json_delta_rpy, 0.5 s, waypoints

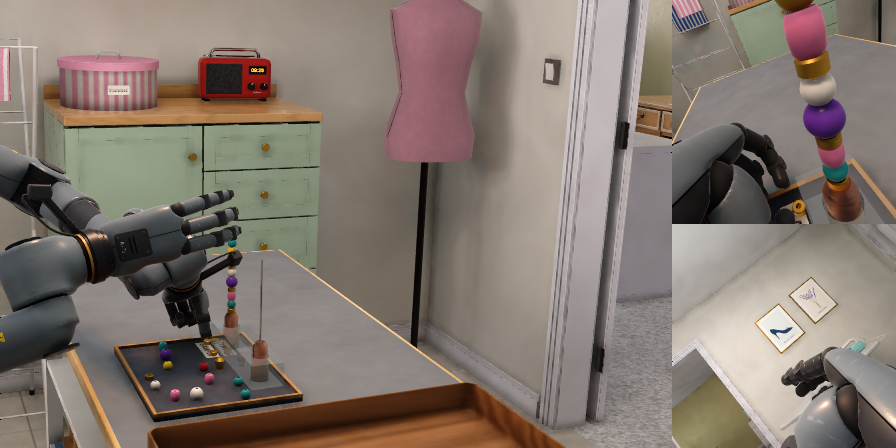R 434 -309 352, 69 72 -2, 70 -66 27, 96, tips 17 -13 122, 29 106 123, 6 107 125, -18 107 121. L 584 91 32, 31 3 -95, 3 -100 -2, 8, tips 17 -29 108, 25 -64 109, 6 -44 75, -13 -41 67. Base. Camera 78 -1494 640, 42 88 -23, 90 -43 4

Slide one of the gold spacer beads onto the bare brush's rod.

{"right": {"position": {"x": 0.1, "y": 0.1, "z": 0.0}}, "left": {"position": {"x": 8.5, "y": 4.3, "z": -22.9}, "thumb": {"thumb_x": 0.0, "thumb_y": -0.1, "thumb_z": -0.5}, "index": {"index_x": -0.1, "index_y": -0.1, "index_z": 0.0}, "middle": {"middle_x": 0.0, "middle_y": 0.0, "middle_z": 0.1}, "ring": {"ring_x": -0.1, "ring_y": 0.0, "ring_z": 0.1}}}
